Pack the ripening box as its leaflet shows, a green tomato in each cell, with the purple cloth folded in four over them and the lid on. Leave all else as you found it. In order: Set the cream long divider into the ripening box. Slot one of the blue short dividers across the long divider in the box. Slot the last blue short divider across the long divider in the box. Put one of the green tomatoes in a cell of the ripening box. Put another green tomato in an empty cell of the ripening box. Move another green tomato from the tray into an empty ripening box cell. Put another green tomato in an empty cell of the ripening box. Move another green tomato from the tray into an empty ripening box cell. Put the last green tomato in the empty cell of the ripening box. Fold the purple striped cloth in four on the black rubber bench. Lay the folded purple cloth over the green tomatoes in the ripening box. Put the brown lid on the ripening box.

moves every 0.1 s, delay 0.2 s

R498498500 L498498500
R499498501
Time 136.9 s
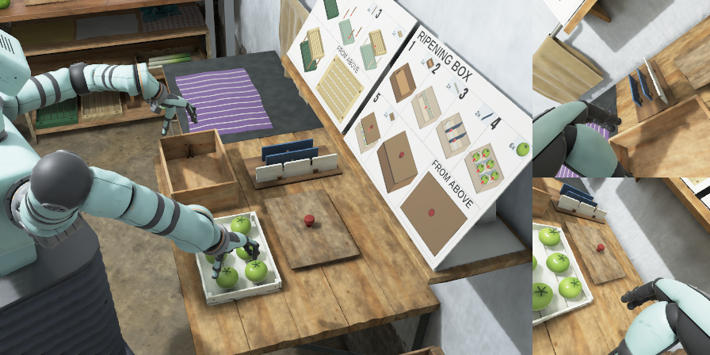C539 R482733463500600500578500563081t513490603i518589604m503590605e419638420 L439722582500600500422500437081t513510603i518411604m503410605e366702613

R500498507502498498500
R502498517505496496500 L499499500
R504498528507494494500
R506497536509492492500
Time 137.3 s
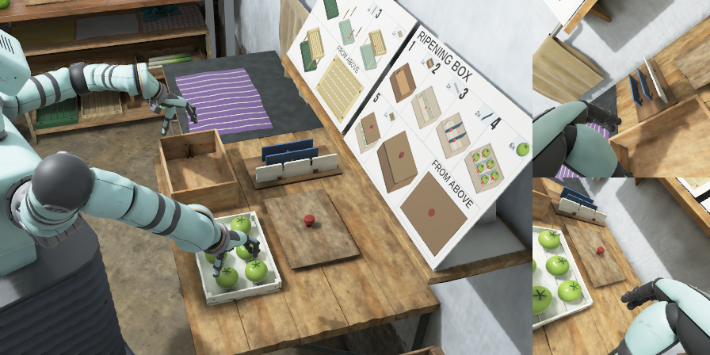C539 R482733467502600504576496565081t513490603i518589604m503590605e421639419 L439722582500600500422500437081t513510603i518411604m503410605e366701613

R507495542511492490500e521521492
R508493545512494488500e523527489
R509491543511497487500e524532489
R509491539509500487500e524536488
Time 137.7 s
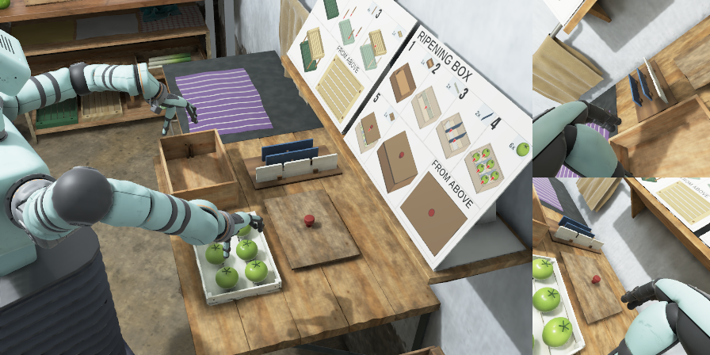C539 R487731485515597519567476570081t513490603i518589604m503590605e429647417 L439722582500600500422500438081t513510603i518411604m503410605e366701613

R508492532506503489500e524541488
R505495524502505493500e521544488
R500500515497506497500e518547489
R494505508492504501500e515548491
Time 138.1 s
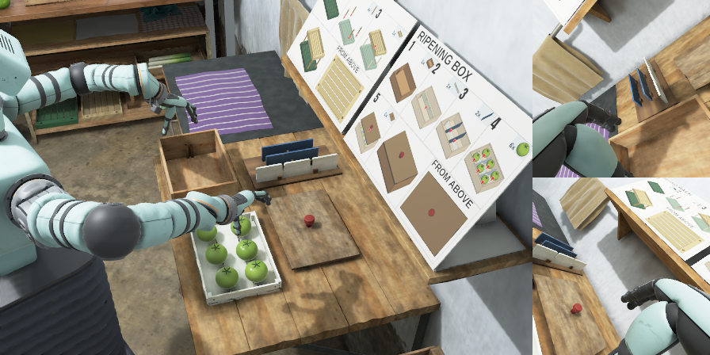C539 R491729500530592526564460565081t513490603i518589604m503590605e439663412 L439722582500600500422500438081t513510603i518411604m503410605e366701613

R487508502489500506500e510548490
R479510497488495510500e505547491
R474509495488490511500e502543494
R471507494489486511500e500541494
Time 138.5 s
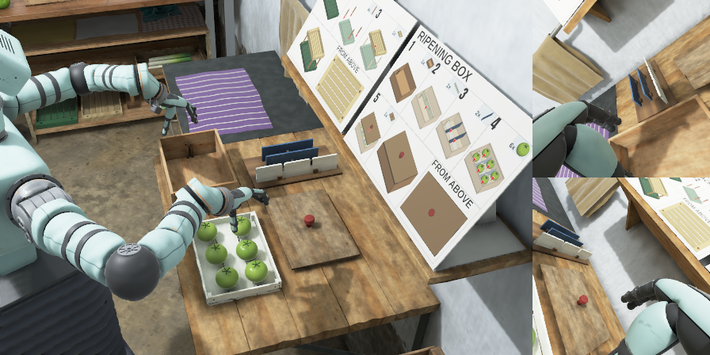C539 R486733501523597512567475570081t513490603i518589604m503590605e443683408 L439722582500600500422500438081t513510603i518411604m503410605e366701613

R469504494491483511500e498537496
R471500494493482510500e497530497
R475499495496484508500e497525499
R480498496498486505500e497517499
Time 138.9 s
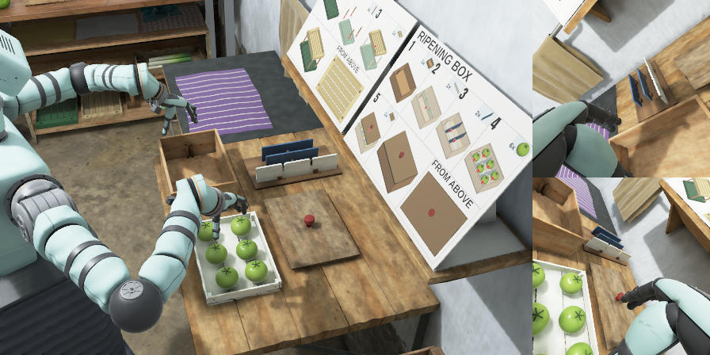C539 R474735498506600502550496586081t513490603i518589604m503590605e442699406 L439722582500600500422500438081t513510603i518411604m503410605e366702613

R485497497499490504500e498512499
R492497499499495502500e500507500
R497498500
hold
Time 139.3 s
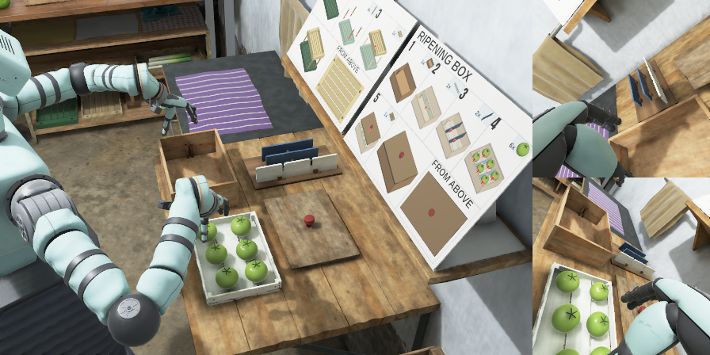C539 R468735497500600500537500593081t513490603i518589604m503590605e441705405 L439722582500600500422500438081t513510603i518411604m503410605e366702613

R498499500500500500500
hold
B500499501
B502497509
B505493521
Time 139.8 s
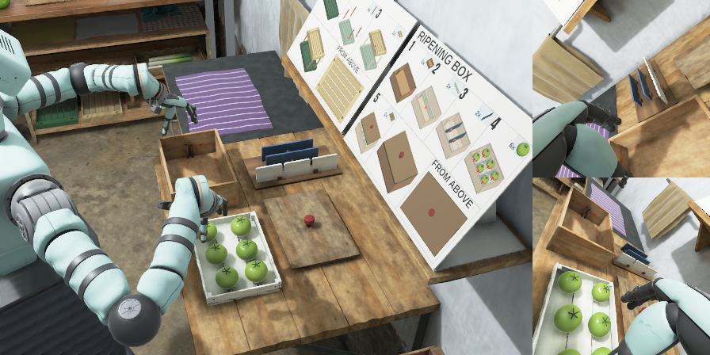C539 R468735497500600500536500593081t513490603i518589604m503590605e441705405 L439722582500600500422500437081t513510603i518411604m503410605e366702613

B508489534
R501499500 B510485545
B513481555
B515478563
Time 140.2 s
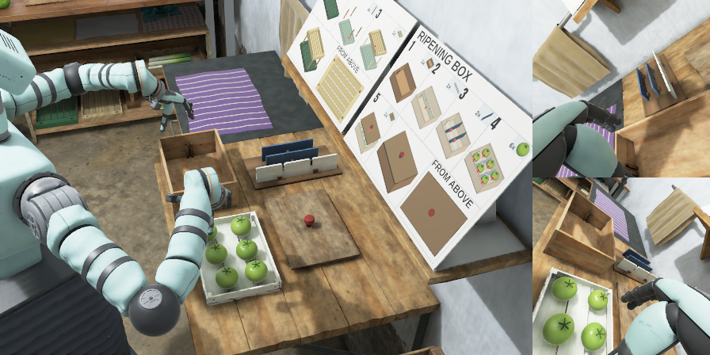C539 R472735507500600500527500596081t513490603i518589604m503590605e455705414 L436722590500600500428500430081t513510603i518411604m503410605e360702614

B517476569
B518475574
B518475575
B517476574
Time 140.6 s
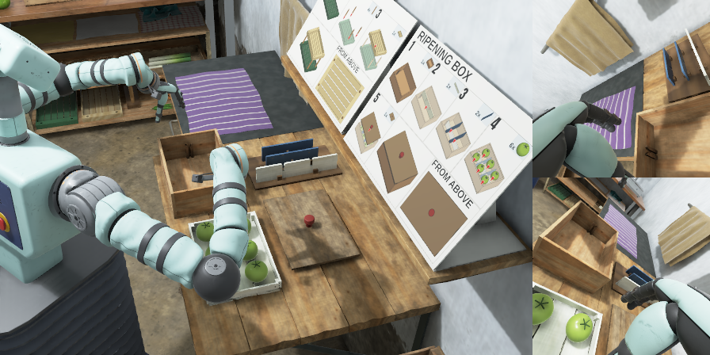C539 R481735531500600500506500600081t513490603i518589604m503590605e482705436 L428722604500600500444500417081t513510603i518411604m503410605e349702612

B517477570
B516478564
B513481557
B511484547
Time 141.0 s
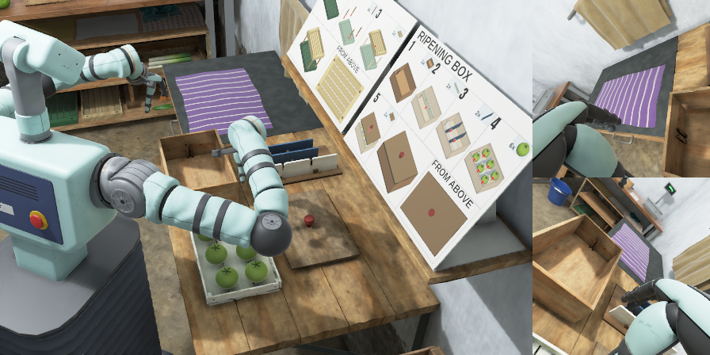C539 R483735557500600500485500599081t513490603i518589604m503590605e505705465 L415722617500600500464500407081t513510603i518411604m503410605e336702608

B508488536
B505492524
B502496511
hold
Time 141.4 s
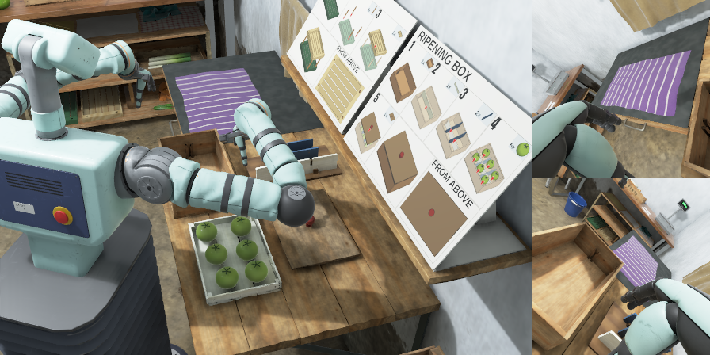C539 R482735571500600500473500596081t513490603i518589604m503590605e514705482 L408722623500600500475500403081t513510603i518411604m503410605e330702604

hold
hold
hold
R504501504t500501501i500499501m500498500 L488499499
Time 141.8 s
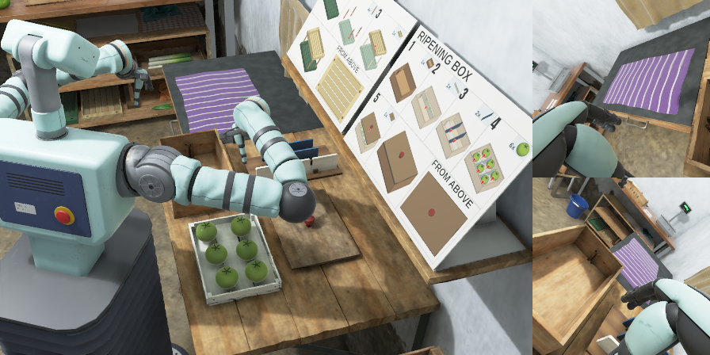C539 R481735571500600500473500596081t513490603i518589604m503590605e515705482 L407722623500600500475500403081t513510603i518411604m503410605e330702604

R509504509t500507501i500493501m500493500 L473498498500499500500
R514506515t500511501i500488501m500488500 L459497497
R519508519t500514501i500490500m500488500 L449497496500498500500e455501495
R523510522t500513500i500494499m500488500 L445497497e451503491
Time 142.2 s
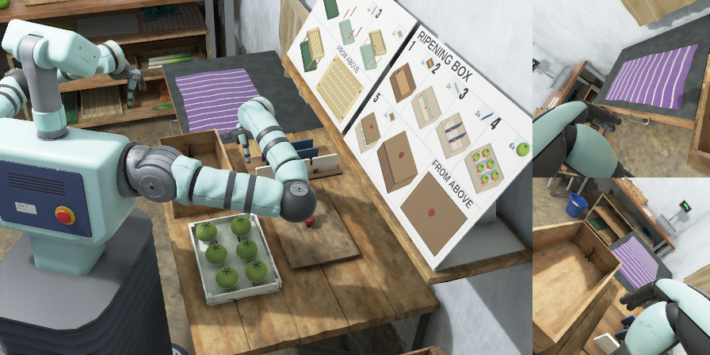C539 R486737576500600500473500596074t513496604i518581607m503583605e515706485 L397722622500600500476500403081t513510603i518411604m503410605e320701604

R525511523t500512500i500493499m500488500 L445497497499498500500e450501486
R525511524t500512500i500490500m500488500 L446498496e450500482
R525511524t500513500i500489500m500488500 L445497496500498501500e450500478
R525512523t500510500i500489500m500490500 L445498496500498501500e450501473
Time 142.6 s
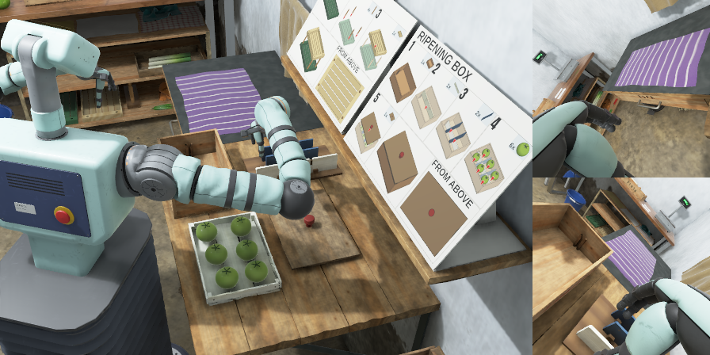C539 R497743586500600500473500596046t513511605i518571606m503568605e515712493 L374721621501600500478500402081t513510603i518411604m503410605e297702598

R525512523t500503500i500495500m500495500 L445497497500498500500e452500468
R524515521t500503500i500494500m500496500 L444497497e454499463
R524518518500499499500t500504499i500496499m500498499 L444498496499498501500e456497459
R526518514t501517495i500488497m500494498 L445497496e460495456
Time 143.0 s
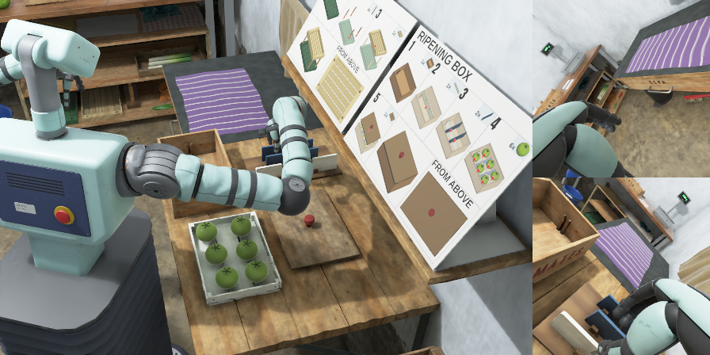C539 R508749596499600500473500596029t513519605i518561606m504559605e513718503 L350720620501600500481501402081t513510603i518411604m503410605e275702584

R527517511t500503499i500497499m500499499 L446497496500498501500e465496454
R524513508t501510497i500492498m500496499 L450498497500498500500e472500456
R520510505t499492502i500504501m500502501 L455498497500498500500e481505463
R514507503 L466498497e489509475
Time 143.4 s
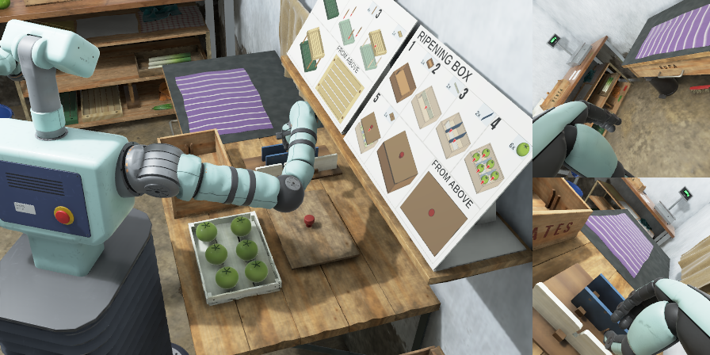C539 R519757602500600499472501596014t513528602i518553604m504556604e510722511 L327720619501600500483500401081t513510603i518411604m503410605e260701564

R508505502i500506502 L478499498500499501500e494510486
R504502501t500496501 L489499499
L496498500
hold
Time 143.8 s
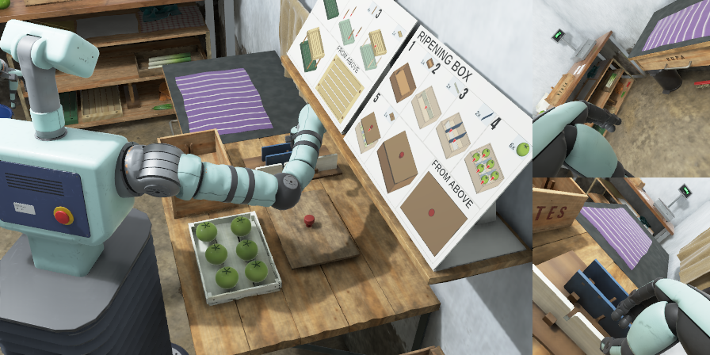C539 R523760603500600499472501596023t512522604i518558605m504557605e509723513 L317720618500600500484500401081t513510603i518411604m503410605e256705556

R500498498
hold
hold
R499497499
